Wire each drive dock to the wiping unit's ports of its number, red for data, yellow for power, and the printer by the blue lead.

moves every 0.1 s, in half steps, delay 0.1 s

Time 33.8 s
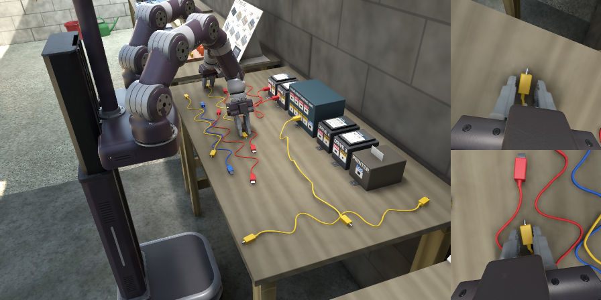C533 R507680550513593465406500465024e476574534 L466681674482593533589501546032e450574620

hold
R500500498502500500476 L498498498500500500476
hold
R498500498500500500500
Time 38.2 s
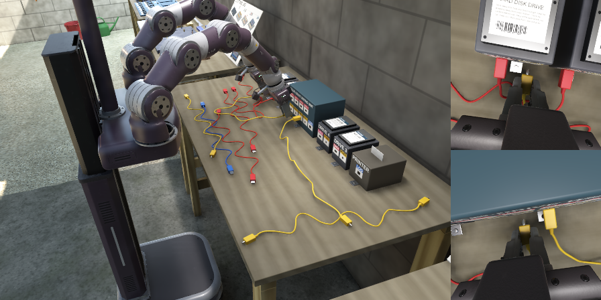C533 R553672572535593511530500405016e491578526 L535673626536593511529500404016e471569598

R516496504 L516498504
R516496504 L516496504
R524496506502500496500 L524496508502500496500
R534496509504500492500 L534496509504500492500
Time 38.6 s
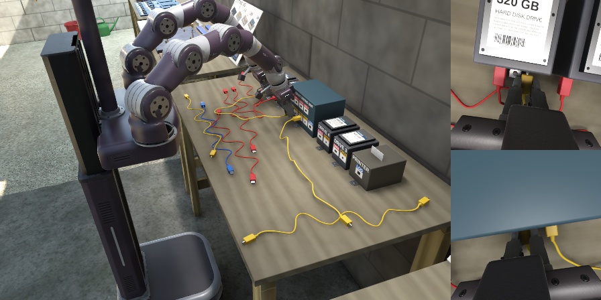C533 R555672573534593511530500405016e493581527 L538673626534593510529500404016e473571598

R542498513504500490500 L542496513504498490500
R548498515506500488500 L548496515504498490500
R548496515 L548496517506500490500
L546496515506500488500
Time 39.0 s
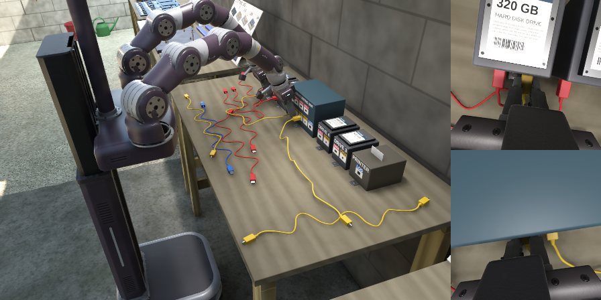C533 R557672573536593511530500405016e494585527 L539673627535593510530499405016e475574599

hold
hold
R530496507 L528496509
R518498504 L516498506
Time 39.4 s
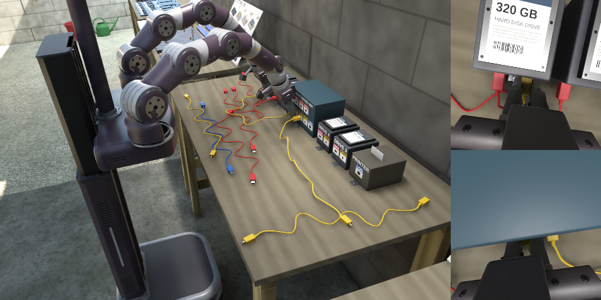C533 R557672573536593511530500405016e494585527 L539673627536593511530499404016e475575599

R510498502 L508498502
R502498498502500494510 L502498498504500494510
R502498498502500496508 L500498498502500496508
hold
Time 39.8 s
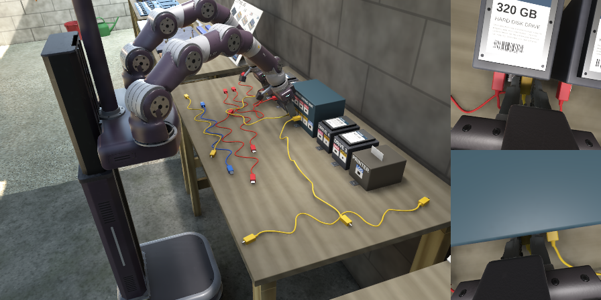C533 R557672573538592512530500405026e493581527 L540673627538592512530500404026e474571598

hold
R494490496 L494490496
R486474492500500498500 L484474494
R476460482500504498500 L472458495500496500500
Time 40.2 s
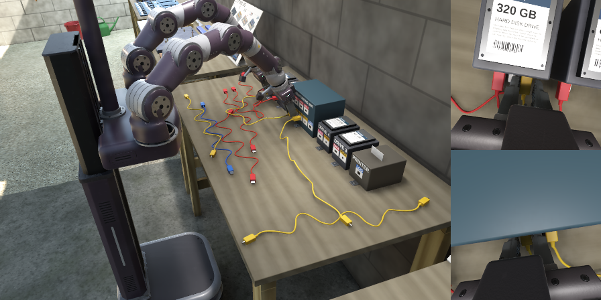C533 R557671573539591513530501405024e492580527 L539672627539591512530500404024e473571598

R463454455500516500500 L454454499498484506500
R459460425498528500508 L438464505496472512508
R474476402498534500500 L430478511494466514500
R492492392500536502500 L430488513494464514500
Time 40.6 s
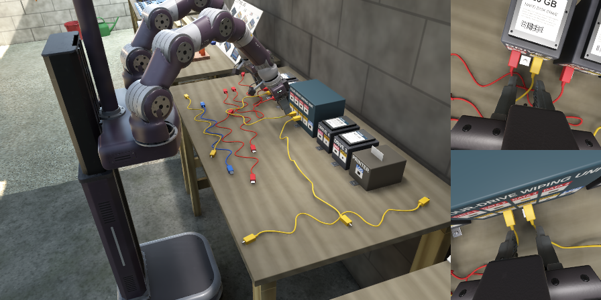C533 R549663562542591507517500401032e487568522 L528664627533593515543500410032e467561596

R508502386500534502500 L430496511492462514500
R516504384498532502500 L428500511492462512500
R518504386498532502500 L426502511492464510500
R516504388498532502500 L424502509492464510500
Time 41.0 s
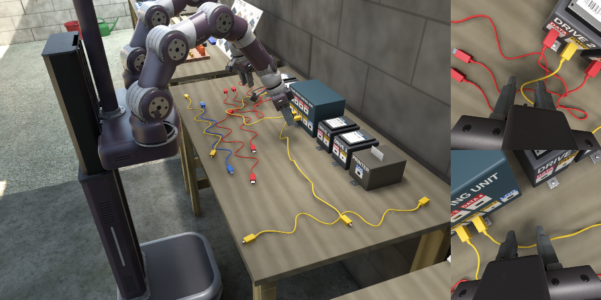C533 R551663538541591498492501400032e487562512 L513664631520597517566500425032e463557597

R516504388498530502500 L422502509492464508500
R518504388500530500500 L422504511494462506500
R520504386500530500500 L422504511496462504500
R518506386498532502500 L422504509498462502500
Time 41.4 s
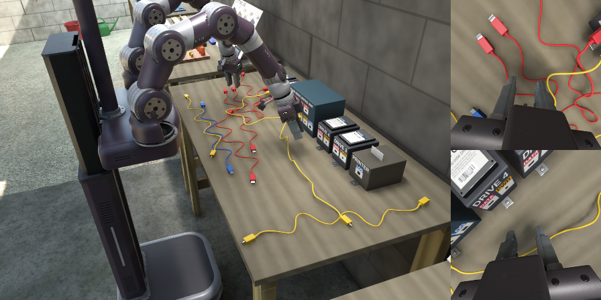C533 R555664515538592489471501404032e490561502 L497665633511598516584500445032e457554599

R518504386498532502500 L422504509500462502500
R518504388498530500500 L422504511502462500500
R518504388500530500500 L420504511504462500500
R516504388500530500500e525506452 L420504511506462500500
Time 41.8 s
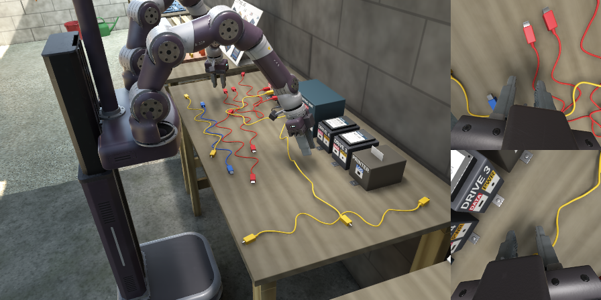C533 R559666491534592481450500413032e493561492 L480666636506598518596499471032e450551601

R518504388500530500500e529504451 L424504511508462500500
R518504388498530500500e525512450 L426504511508462500500e478504492
R518504390498530500500 L426502511512464502500
R518504390500530500500 L426502511514464502500
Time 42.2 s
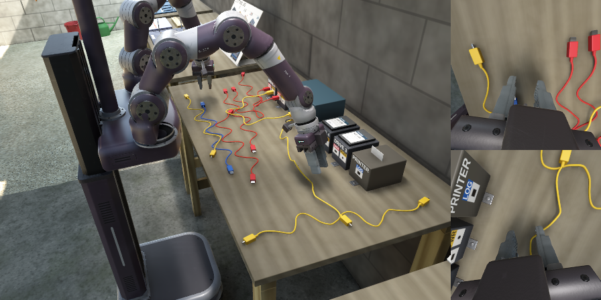C533 R563667467529592474433500426032e499562481 L464668639501597524600500499032e443551601

R518506388500530500500 L428504511516464504500
R518504392500530500500 L430504511518466504500
R518504396500530500500 L434502511518468506500
R516504404500526500500 L438502509516472506500e480516482
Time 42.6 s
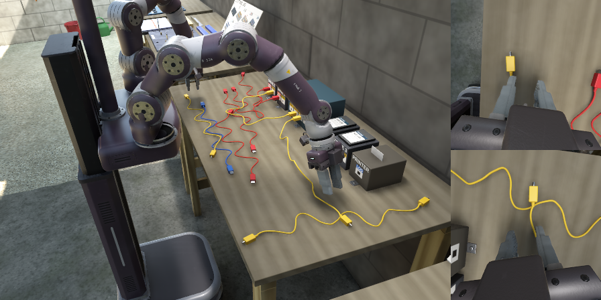C533 R566668444522593470418501443032e503567469 L449669641492594534597500525032e434554595

R511502426498520500500 L452500507514478506500e490506496
R507500450498514500500 L468500507510484504500e496504498
R504498474 L484500506e498504500
Le500502500
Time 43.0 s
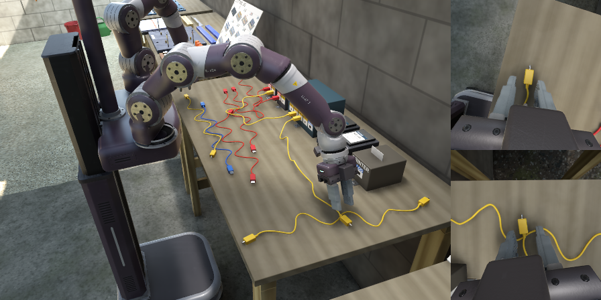C533 R569669430517593467411500454032e506572462 L440669643483590540592500539032e431556593

hold
L498500500
hold
L498498500
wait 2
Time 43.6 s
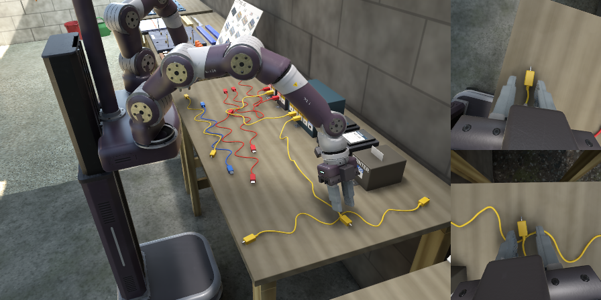C533 R569669429517593467411500454032e506573461 L440669643483590540592500539032e430557593

R498498502
hold
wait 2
R504512500500504500489 L500514506500498500500
R510526498500506500500 L504530510e518522526
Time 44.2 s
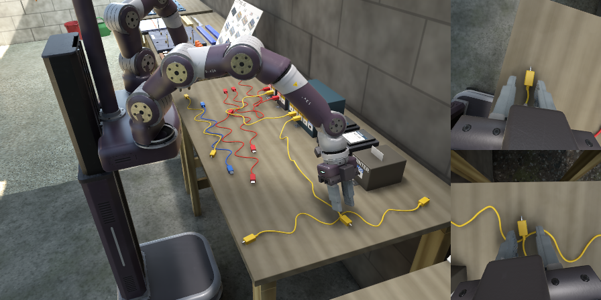C533 R569669429517593467411500454032e506573461 L440669643483590540592500539032e430557593

R512534500500504500500 L506540510
R510534500 L506540510
R504532500500502498500 L502534506
R498524498 L498524500500500500492
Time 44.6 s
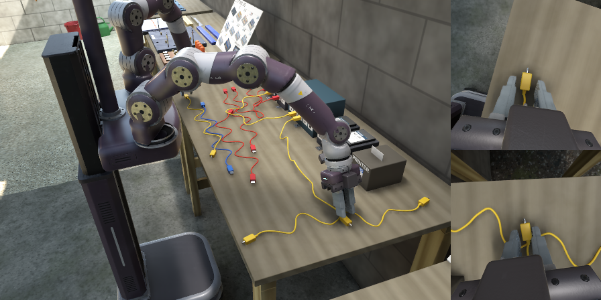C533 R571676429516593466410500457021e509580461 L442677645482590540592501540032e434563598

R498512498 L496514498
R498504500 L498506500
hold
hold
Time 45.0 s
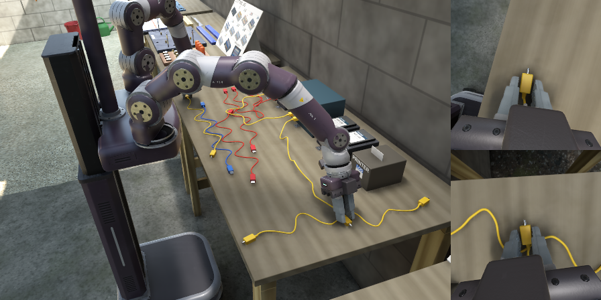C533 R572680429516593466409500458021e510583461 L442681645482590540592501540024e435566599

R498498500500500500479 L498498500500500498476
hold
hold
hold
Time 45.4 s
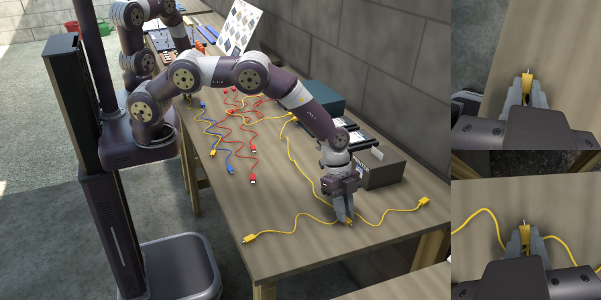C533 R572680429516593466409500458016e510583461 L442681645483590540592500540016e434566599

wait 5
L498500502
hold
hold
R498480504500496500500 L508476496502506500500
R496460512500490500500 L518450490502512500500
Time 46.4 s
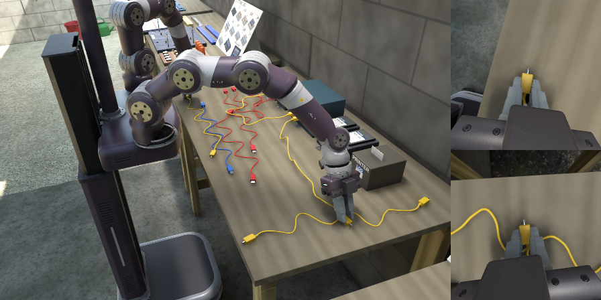C533 R572680429516593466409500458016e510583461 L442681646483590540592500540016e434566599

R494438522500484500500 L530430481500522500500
R495424532500476502500e486468508 L540418475498532500500e497426470
R495420540500472502500e480482512 L544416473498538500500e497422472
R493424544500470500500e474488512 L543424471498538500500e495430470
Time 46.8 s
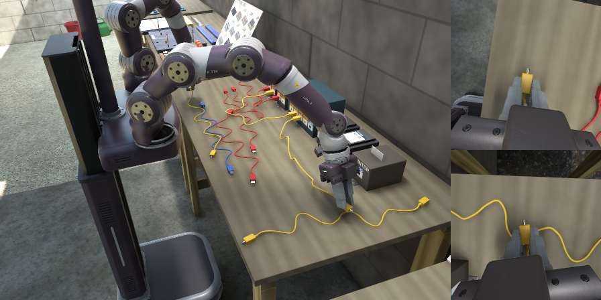C533 R571668434520593468415500447016e505573463 L448667642489590543597500525016e433554592

R491430546502468498500e472488513 L551434465500538500500e495444468
R491438546502466498500 L559444459500538500500
R491452546500466498500 L571456453498540500500
R493466546500468500500 L583468446498540500500
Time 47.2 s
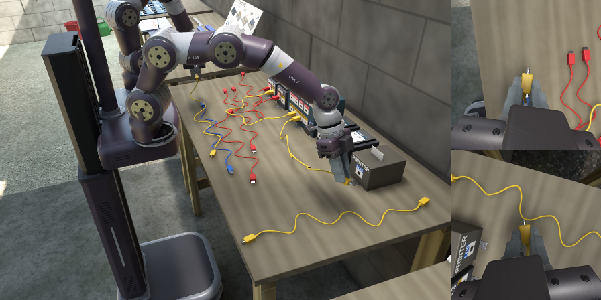C533 R570653443527593473430500429016e495566468 L459652634501590545600500497016e432542585

R495482544502468502500 L591480440500538500500
R495492544502468500500 L595488436500536500500
R493500544502468500500 L597494436498536498500
R493506544500468500500 L595500436498536498500
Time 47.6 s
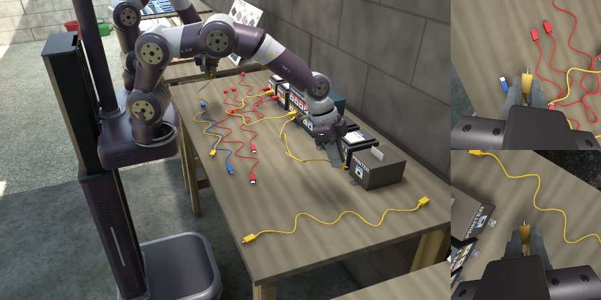C533 R569649453532593481449500414016e491561471 L478647622513589543595501469016e436538579

R493510546500466500500 L595504434498536498500
R493514546502468500500 L595508434498536498500
R491518544502468500500 L595516436498536498500
R491520544500468500500 L593522436500538500500
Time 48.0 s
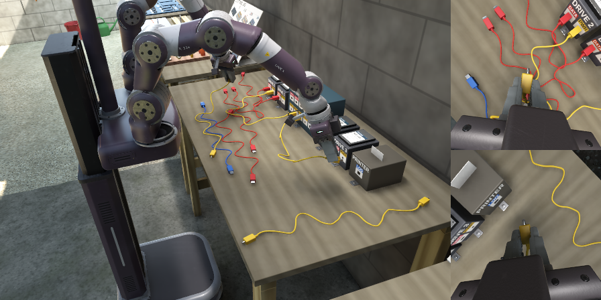C533 R568651463536593489471500404016e489560473 L499648608523590537584501446016e446541576

R493526544500468500500 L591532438500540500500
R493530544502468500500 L587540440498540498500
R495534546502468500500 L585546442498540498500
R497534546500468500500 L583550444498538498500
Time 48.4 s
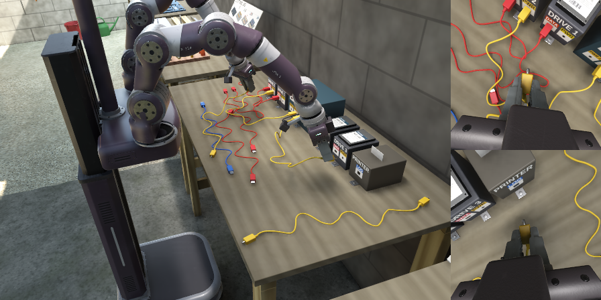C533 R567657472537593498495500400016e490562475 L518655594532590530566501425016e458548572

R505536546500470500500 L575548455498534498500
R515536546502472500500 L565540465500530498500
R523534544502476500500 L562538473500528498500
R529528537500480498500 L560536479498526498500
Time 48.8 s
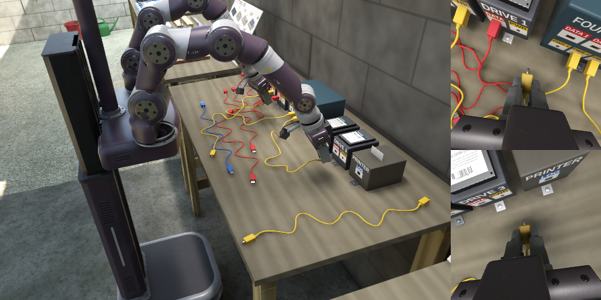C533 R569666482536593506517500402016e494568478 L534665584538590520545501411016e471558570

R527522532500486498500 L552528485498522498500
R520514522502490500500 L538520491500516498500
R508506512 L520510498
L506502500
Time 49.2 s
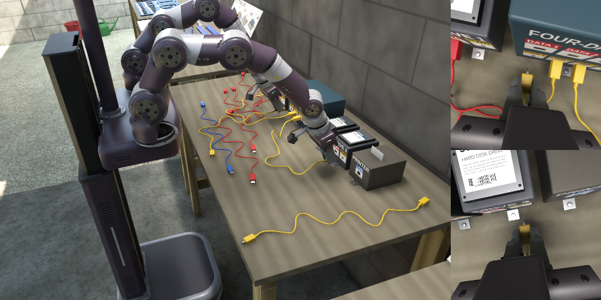C533 R575672489535593511529500404016e500575480 L545672581541590514531500405016e479565571

R496496500500500498500
hold
L496500500
hold
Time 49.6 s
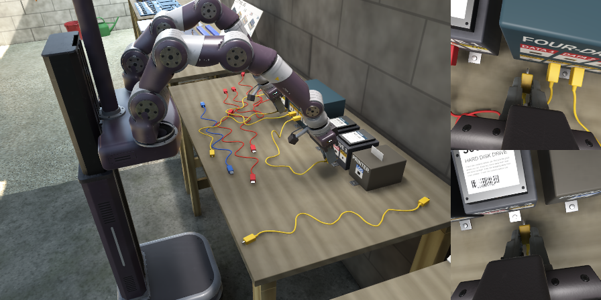C533 R575672489536593511529500404016e500575480 L547672580542590513530500405016e480566571

R500498500 L498500500
R508498502 L506500502500502500500
R518500504498498500500 L516502504
R520500506 L518502506
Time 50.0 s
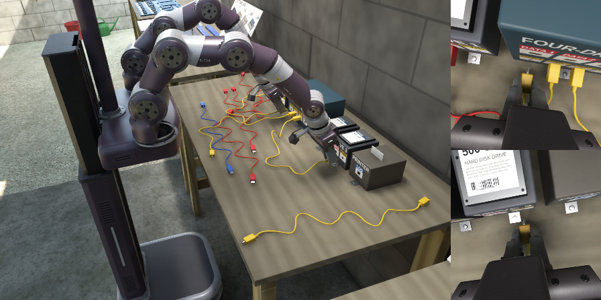C533 R576672489536593511529500404016e500576480 L547673580542590513529500404016e480566571

R518498506 L516500506
R516496506 L514496506
R516496506500500498500 L516496508500500498500
R526496510502500494500 L526496510500500494500
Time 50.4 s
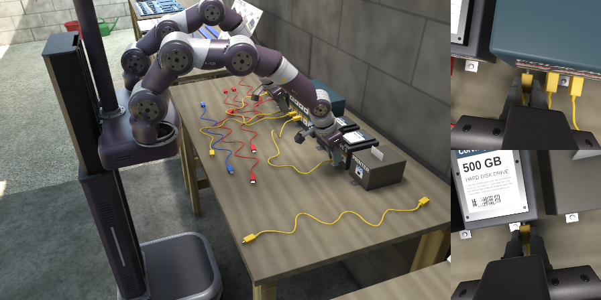C533 R580672490534593511530500405016e503578481 L551673581541590513529500404016e482568571

R536496513502500490500 L536496513502500492500
R544496515502500488500 L544498515502500492500
R550498515504500488500 L550498515502500490500
R550498515 L550498515
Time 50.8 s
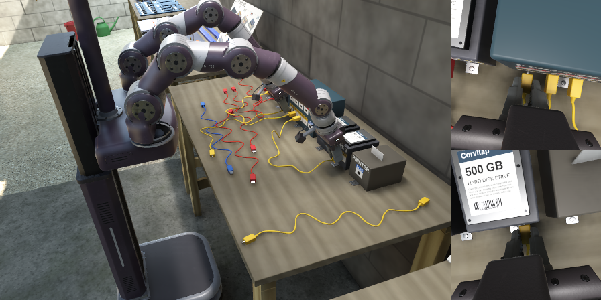C533 R581672490535593511530499405016e505581481 L551673582542590513529500404016e483570572

R544496513
R542496513
hold
R540496513 L540498513
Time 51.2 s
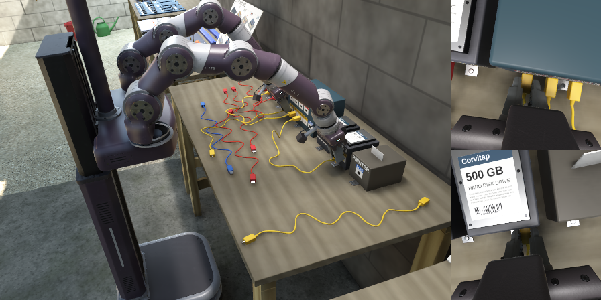C533 R582672491535593511530500405016e506582481 L552673582543589513529500404016e484571572

R530496509 L530498509
R518498506 L518498506
R510498504 L510498504
R502498502502498490510 L502498502500502496510
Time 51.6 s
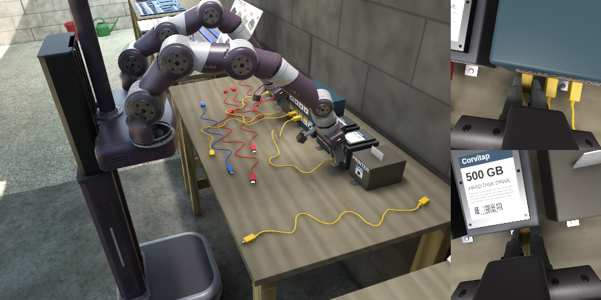C533 R582672491536593511530500405016e505581481 L552673582544589514529500404016e483570572

R502498502500498494508 L502498502500502496508
hold
L496496498
R492492498502500498500 L494492498
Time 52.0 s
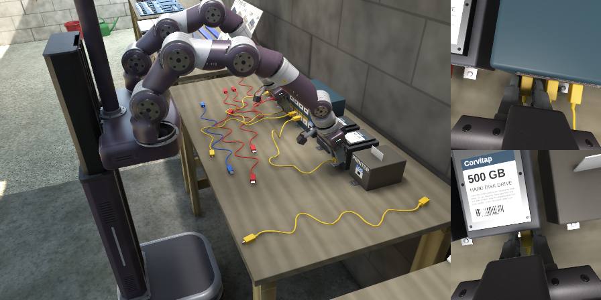C533 R583672491539592511531499405024e503579481 L553674582546588513529500404024e482569572

R484474494 L490484498502500500500
R476458490500504502500 L482472494
R468458477496514510500 L472464485498508504500
R461466465494524518500 L464464477498516506500
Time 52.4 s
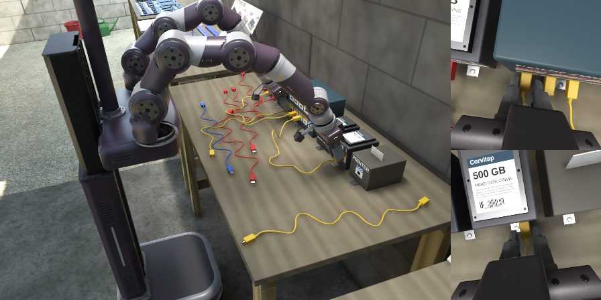C533 R580668490539591512529500404024e500574480 L551670581546588514529500404024e480566571

R461478459496530522500 L461474473498522510500
R463486461496534520508 L463484469498524510508
R465492463498536518500 L465492469498526510500
R465496465498536514500 L467494471498528512500
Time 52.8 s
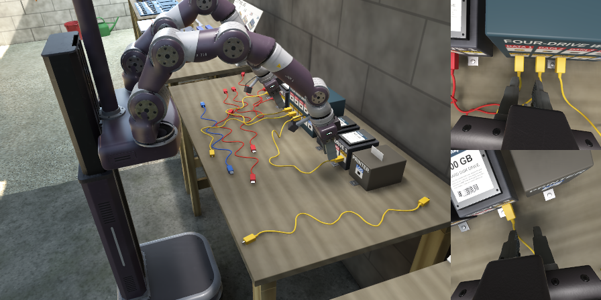C533 R572663482528596503509500400032e498568478 L544664576542590506514500401032e476558570

R463500467500536512500 L467498469498528512500
R463502469500538510500 L467498471498526510500
R467500471500538510500 L467500473500526510500
R467500471500536510500 L470500475500528510500
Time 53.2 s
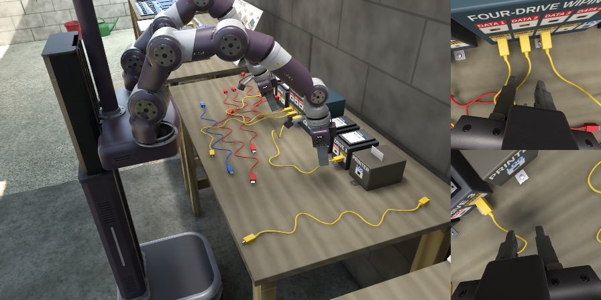C533 R565663474519598497481500402032e497566476 L538664570535594498495500400032e474555569

R467502471502536508500 L468502475502528510500
R465502471502538506500 L468502475502526510500
R465500471502538506500 L468502475502526510500
R465500471502538506500 L468500475502528508500
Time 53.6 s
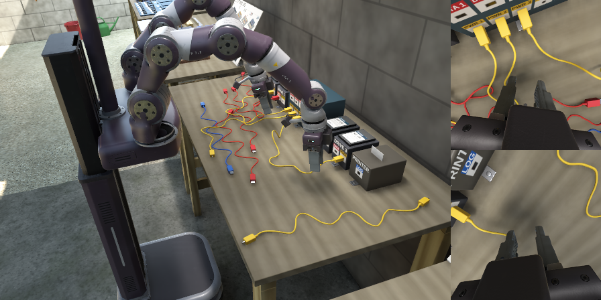C533 R558663468512599494455500411032e495565474 L531664564528596493475501403032e473554568

R465502473502536504500 L468500477502528508500
R465502473502538504500 L468502475502526508500
R465500471502538504500 L468502475502526504500
R467500471502538502500 L466502475500528504500
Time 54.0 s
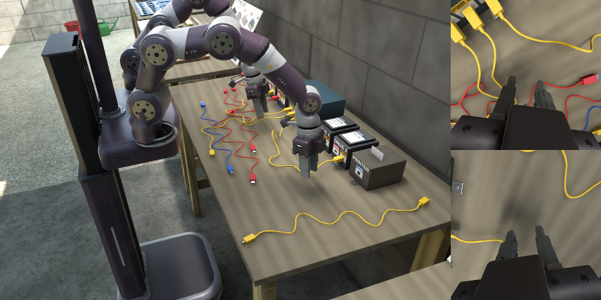C533 R551664462507600494432500427032e493563471 L524665558520598490456500410032e472552565

R465502471500536502500 L466502475500528504500
R465500471500538502500 L468502475502528502500
R465502471500538502500 L468502475502528502500
R467502471500538500500 L466502475500528502500
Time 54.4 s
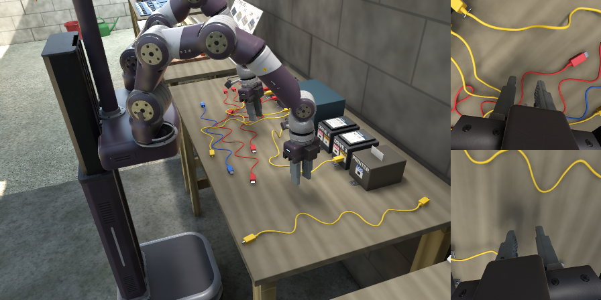C533 R544665455503600494414500449032e490561467 L518666552516598488438500422032e470551563

R465502473500538500500 L467500473500528502500
R467500473498536500500 L468500475500528500500
R465500471498536500500 L466502475500528500500
R467500471498538500500e482502488 L468502475500528500500e496498490
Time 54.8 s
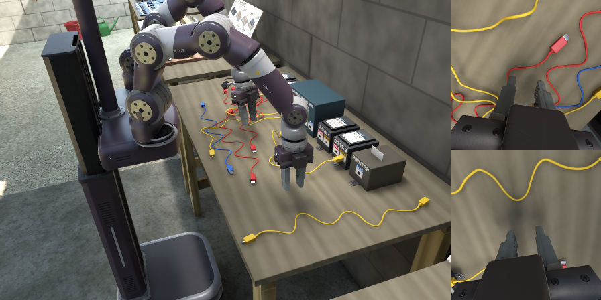C533 R537666449502600493403500476032e488560464 L511666547512598486423500437032e469550560

R465502471498538500500 L467502473498528500500e496498486
R467502471496538500500 L466502475498528500500e496498488
R467500471496538502500 L466502475498528500500e494496488
R467500471494536502500 L468502475496528500500e496498488
